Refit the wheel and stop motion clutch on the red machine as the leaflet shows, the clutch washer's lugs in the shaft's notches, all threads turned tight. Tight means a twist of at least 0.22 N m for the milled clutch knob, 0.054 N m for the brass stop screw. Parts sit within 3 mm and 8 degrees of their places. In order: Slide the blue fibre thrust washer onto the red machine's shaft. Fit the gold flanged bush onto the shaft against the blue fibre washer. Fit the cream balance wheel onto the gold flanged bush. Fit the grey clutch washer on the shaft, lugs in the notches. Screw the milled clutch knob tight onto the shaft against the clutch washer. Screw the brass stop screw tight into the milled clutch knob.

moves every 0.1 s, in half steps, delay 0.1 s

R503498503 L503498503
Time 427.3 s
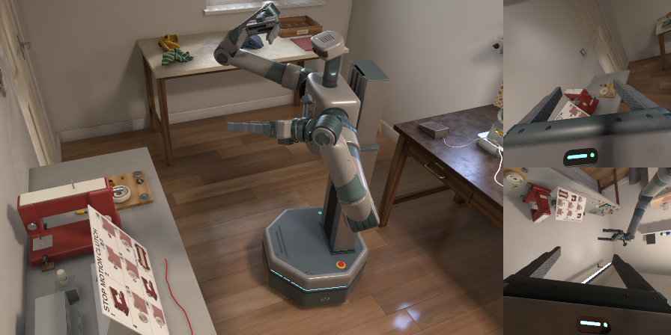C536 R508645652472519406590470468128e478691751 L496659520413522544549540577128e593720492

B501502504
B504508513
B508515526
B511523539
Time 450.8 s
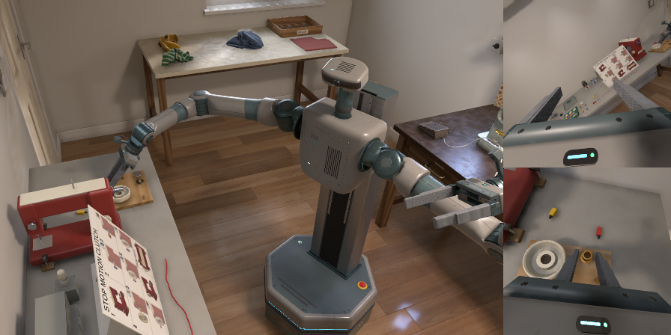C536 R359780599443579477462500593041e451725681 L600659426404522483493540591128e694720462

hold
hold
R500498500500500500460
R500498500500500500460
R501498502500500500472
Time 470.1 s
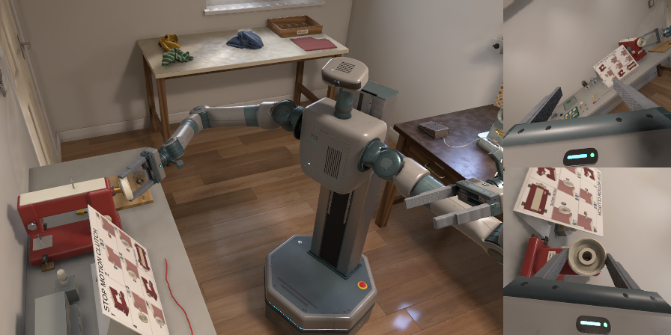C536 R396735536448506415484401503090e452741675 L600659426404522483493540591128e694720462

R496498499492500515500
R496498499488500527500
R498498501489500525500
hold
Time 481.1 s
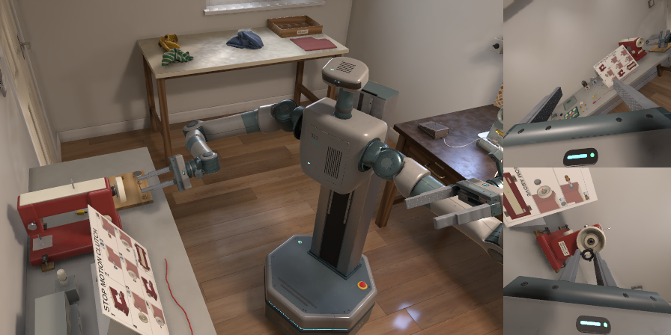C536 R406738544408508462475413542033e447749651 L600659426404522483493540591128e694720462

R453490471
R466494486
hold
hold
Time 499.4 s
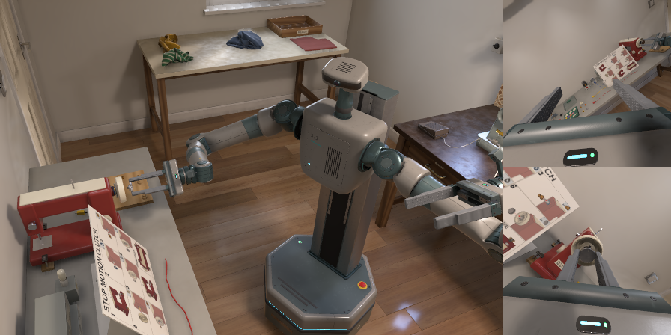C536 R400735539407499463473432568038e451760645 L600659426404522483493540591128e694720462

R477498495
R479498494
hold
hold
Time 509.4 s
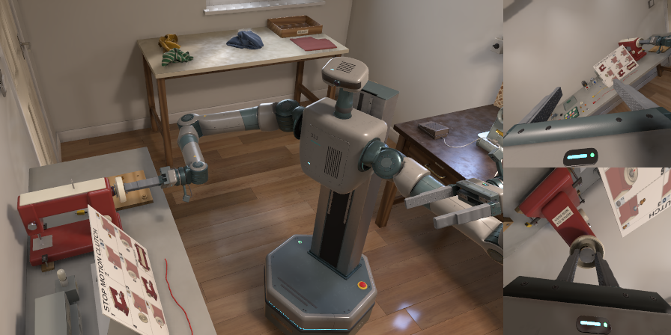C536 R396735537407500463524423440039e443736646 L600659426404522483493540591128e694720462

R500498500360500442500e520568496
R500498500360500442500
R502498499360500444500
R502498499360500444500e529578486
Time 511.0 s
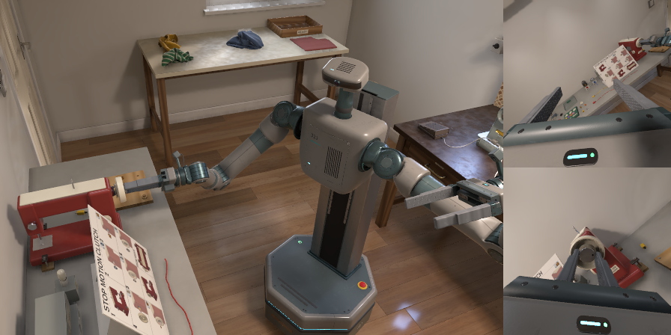C536 R396736537407500463481586548039e473790626 L600659426404522483493540591128e694720462

R501496502360500442500
R501496502360500442500e617540368
R501496502360500442500
R501496502360500444500e619508359
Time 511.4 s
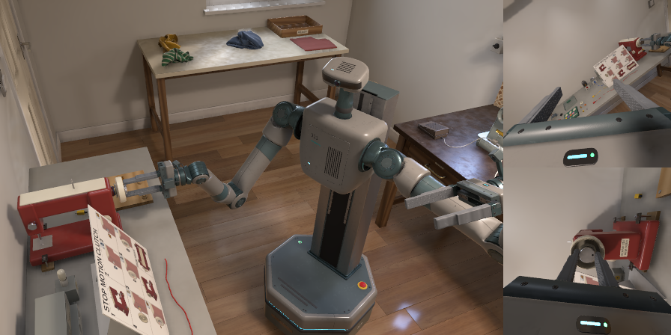C536 R396735537407500463510596474039e490800607 L600659426404522483493540591128e694720462

R501498502362500443500
R501498502369500445500e604476366
R501498502403500460500
hold
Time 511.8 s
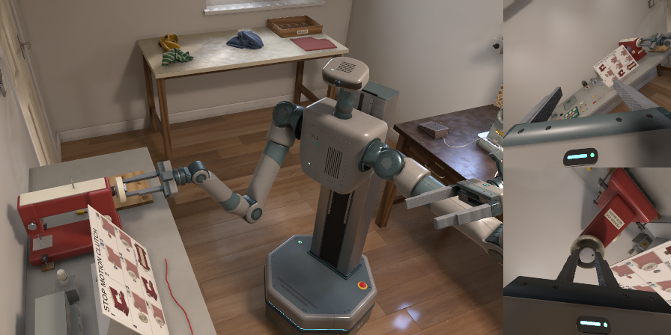C536 R395735537407500463533547418039e508800585 L600659426404522483493540591128e694720462

R501498502476500491500
hold
hold
hold
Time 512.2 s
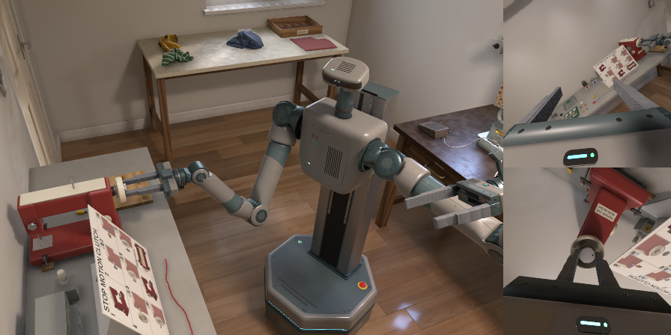C536 R395735537407500463535531411039e513798578 L600659426404522483493540591128e694720462

R501498502500500500510
hold
hold
hold
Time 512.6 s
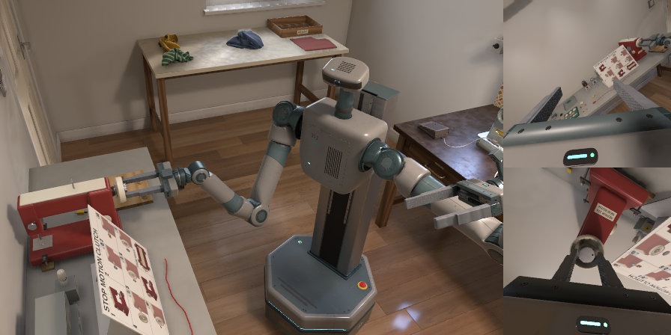C536 R396735537407500463535531412049e513798578 L600659426404522483493540591128e694720462

R499500503508500504500
R499498503542500518500
R499498503582500535500e434522584
R501498502614500548500
R499500504631500555500e390512636
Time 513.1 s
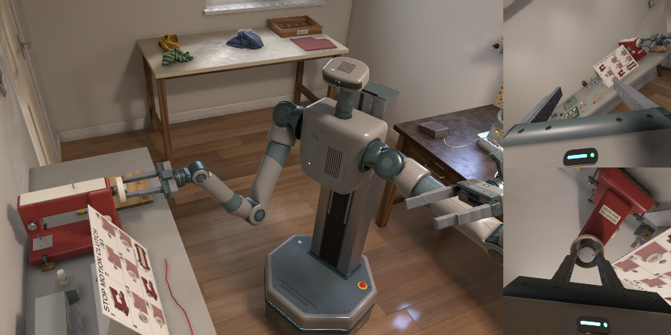C536 R396735537407499463532548418049e510799583 L600659426404522483493540591128e694720462

R501502504636500557500e382498643
R501500504638500557500
R501502502638500557500e378462636
R501500502638500557500
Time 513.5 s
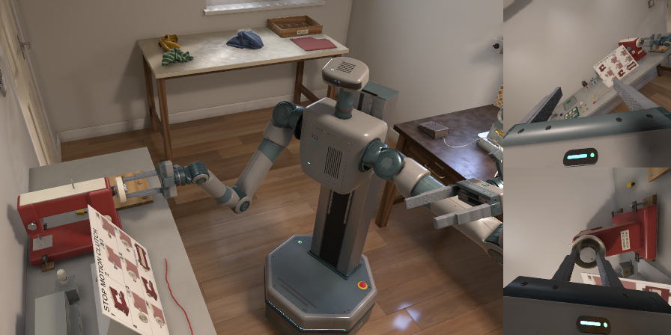C536 R396735537407499463509596474049e493800604 L600659426404522483493540591128e694720462

R499500504638500557500e383430619
R499500504638500557500
R499500504638500557500e393408599
R499500504638500557500
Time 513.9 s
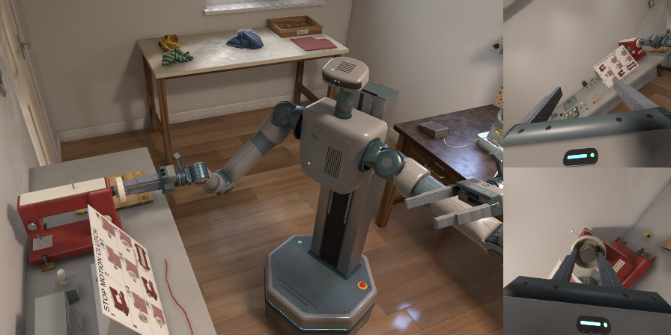C536 R396735537407499463480586548049e475791624 L600659426404522483493540591128e694720462

R497500505640500556500
R497500505640500556500e419394562
R499500504638500557500
R499500504638500557500
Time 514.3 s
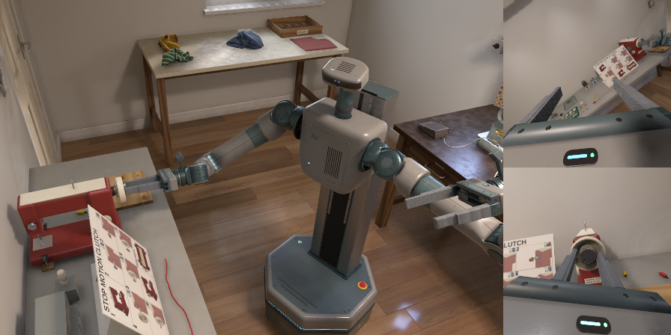C536 R396735537407499463464520591049e460776636 L600659426404522483493540591128e694720461

R499500504638500557500e446402534
R499500504638502557500
R499500504638502557500
R499500504638502557500e463412514
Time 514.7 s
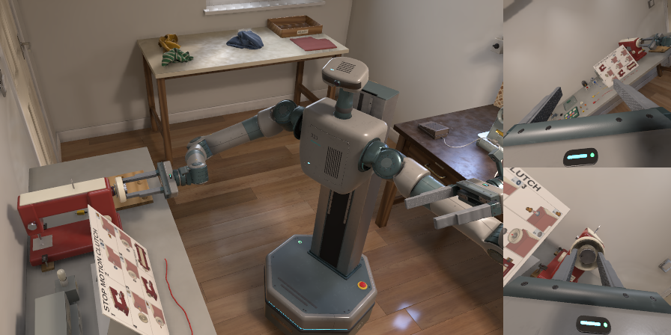C536 R396735537407499463470442576049e451761643 L600659426404522483493540591128e694720462

R499498504640500556500
R499498504640500556500
R499498504638500557500
R499500503638500557500e479428500
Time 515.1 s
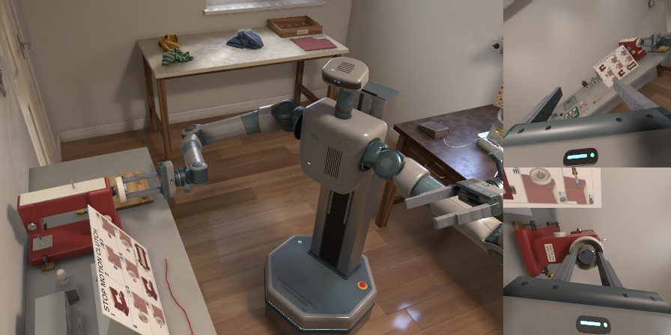C536 R396735537407499463496401512049e446747645 L600659426404522483493540591128e694720462

R499498503638500557500
R499498503638502557500
R499498504638502557500
R501498504638500557500e487436494
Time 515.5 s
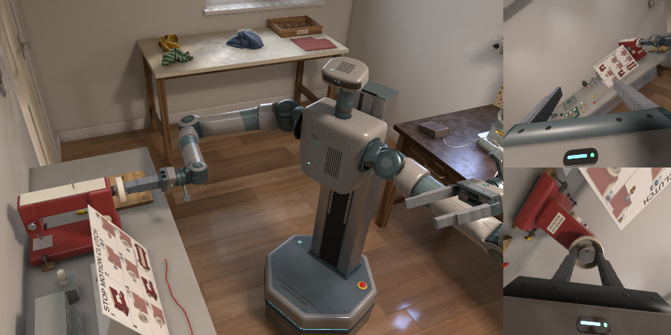C536 R395735537407499463524423441049e443736646 L600659426404522483493540591128e694720462

R501498502640500556500
R501498502640500556500
R499498503640500558500e491432490
R499498504638500559500
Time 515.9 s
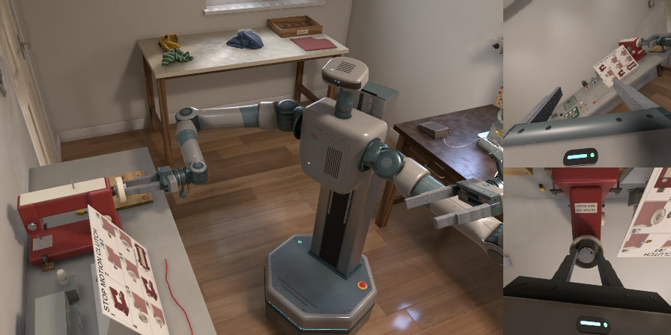C536 R396735537407500463537495407049e441726644 L600659426404522483493540591128e694720461

R499498504638500559500
R501498504638500557500e495432483
R501498502638500557500
R501498502633502554500
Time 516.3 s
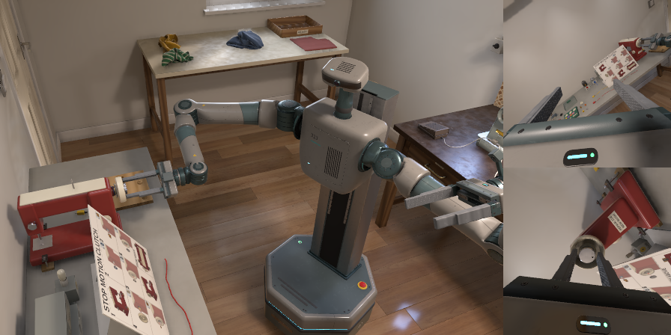C536 R395735537407499463526570433049e440716643 L600659426404522483493540591128e694720462

R499498504597502540500
hold
hold
R501500502507500502500
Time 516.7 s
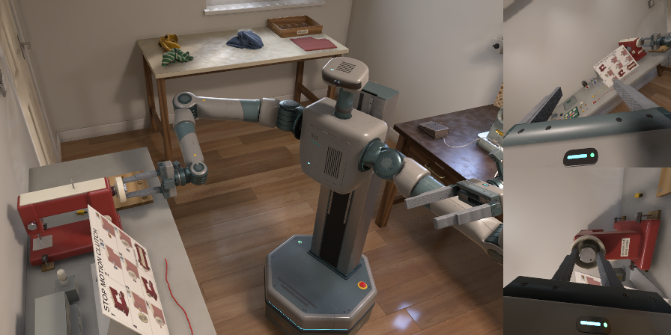C536 R395735537407499463505599484049e440708640 L600659426404522483493540591128e694720461

hold
hold
R501498502500500500460
R501498502500500500460
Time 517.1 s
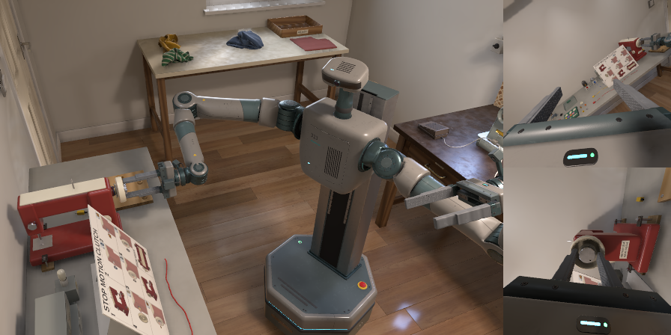C536 R395735537407499463504599488049e440707640 L600659426404522483493540591128e694720461

R501498502500500500460
R501498504500500500490
R501498502492500496490
R501498502457500482490
R501498502418500465500e497538509
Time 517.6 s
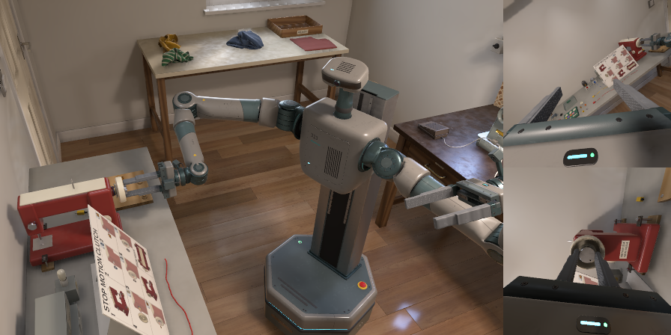C536 R395735537407499463504599487039e440707640 L600659426404522483493540591128e694720461

R501498502384500451500
R501498502369498445500
R501498502362498443500
R501498502362498443500e505562515
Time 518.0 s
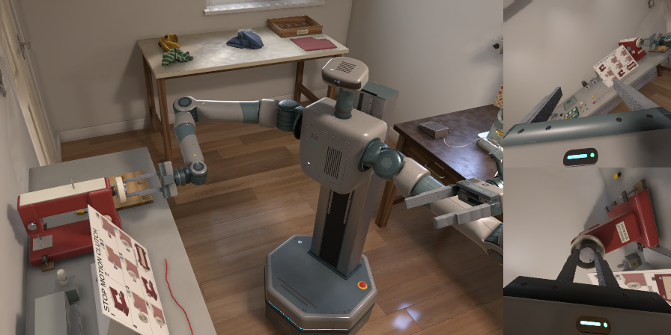C536 R395735537407500463523576440039e440715642 L600659426404522483493540591128e694720461

R501498502362500443500
R501500502362500443500
R501500502360500442500
R501500502360498442500e511562507
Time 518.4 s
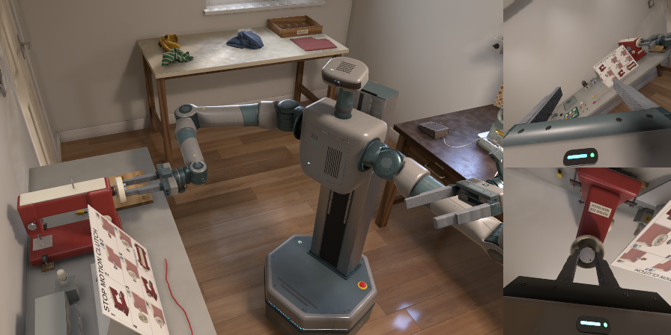C536 R395735537407500463537505407039e441725644 L600659426404522483493540591128e694720461

R501500502360498442500
R500500500362498443500
R500500500362498443500
R502498499360498444500e518568498
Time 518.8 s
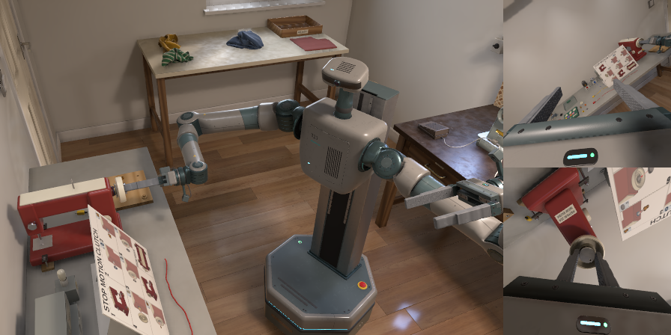C536 R395735537407500463526430433039e443735646 L600659426404522483493540591128e694720462

R502498499360500442500
R502498499360500442500
R502498499360498444500e525574492
R502498499360498444500
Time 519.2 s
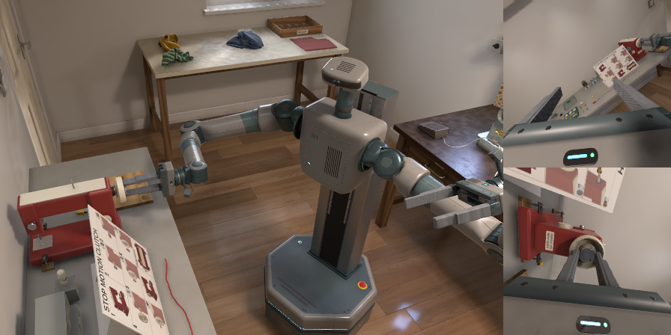C536 R395735537407500464499400502039e446746645 L600659426404522483493540591128e694720461

R502496499360498444500
R502496499360500444500e538586480
R502496499360500444500
R502496499360500444500
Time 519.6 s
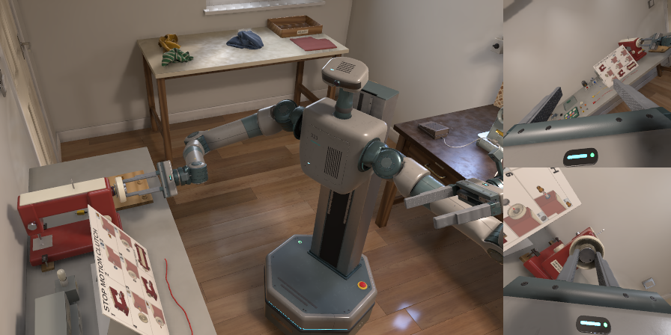C536 R395736537407500463472434570039e450758643 L600659426404522483493540591128e694720462

R502496499360500442500e556598459
R502496499360500442500
R500496500360500444500e572598443
R500496500360500444500
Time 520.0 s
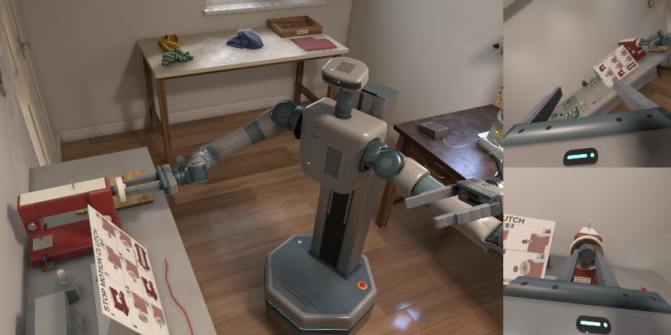C536 R395736537407500463463510592039e459773638 L600659426404522483493540591128e694720462

R500496500360500444500e590596421
R501496502360500442500
R501496502360500442500e606582397
R501496502360500442500
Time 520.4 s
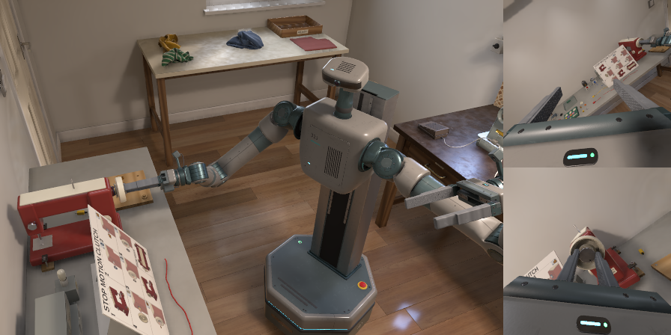C536 R395736537407500463478580556039e472789626 L600659426404522483493540591128e694720462

R501496502360500444500e614558377
R501496502360500444500
R501496502362500443500e618528364
R501496502362500441500e619510359
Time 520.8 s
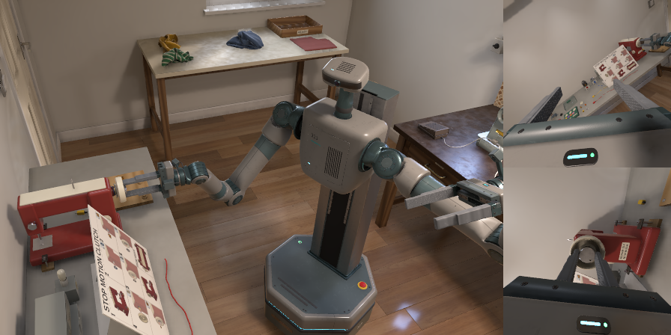C536 R395735537407500463506598483039e489799608 L600659426404522483493540591128e694720462

R501498502362500441500
R501498502367500444500e607478363
R501498502403500460500
hold
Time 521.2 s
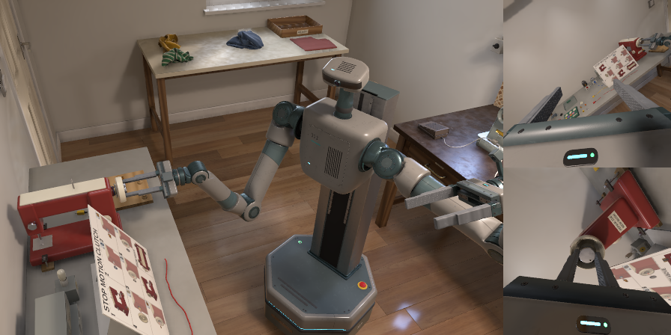C536 R395735537407500463531554422039e507800586 L600659426404522483493540591128e694720462

R501498502478500490500
hold
hold
hold
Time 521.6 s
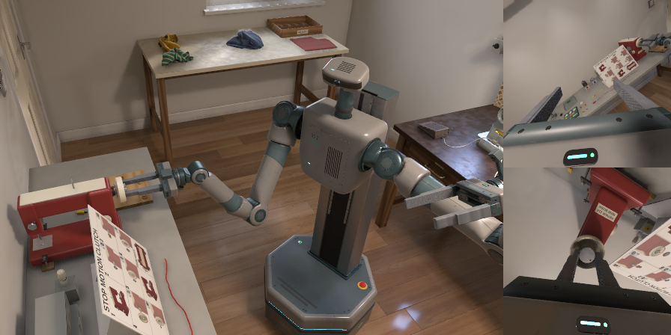C536 R395735537407500463535531412039e512798579 L600659426404522483493540591128e694720461

R501498502500500500510
hold
hold
hold
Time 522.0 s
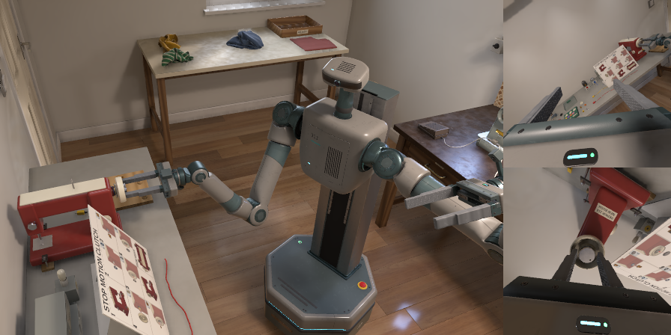C536 R395735537407500463535531412049e512798579 L600659426404522483493540591128e694720461

R501500502505500503500
R499498503542500518500
R499498503582500535500e436520583
R499498504615500549500e406520618
R499500504631502555500e390510636
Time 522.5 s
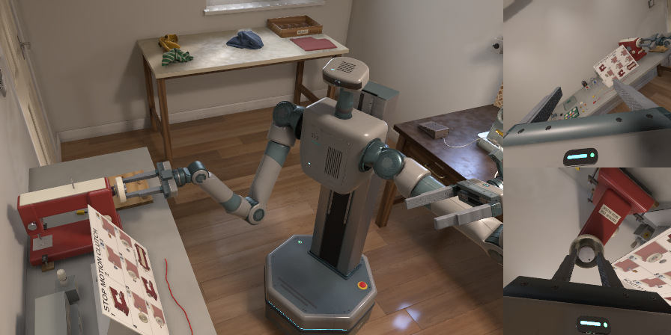C536 R395735536407500463532548419049e509799584 L601659426404522483493540591128e694720461

R499500504636502557500
R499498504638500559500e380476637
R499498504638500559500e377460634
R499502504640500558500
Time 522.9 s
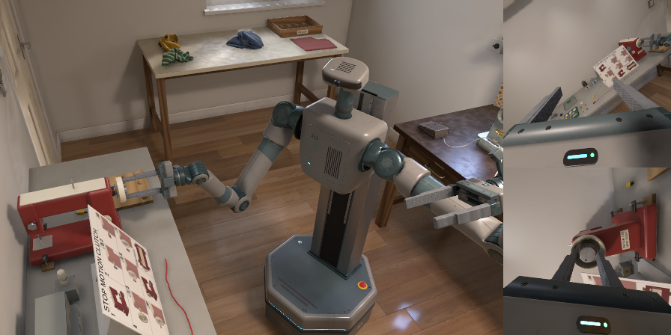C536 R395735537407499463510596474049e492800605 L600659426404522483493540591128e694720461

R499502504638500557500e385430619
R499500504638500557500
R499500504638500557500e396408596
R499500504640500556500
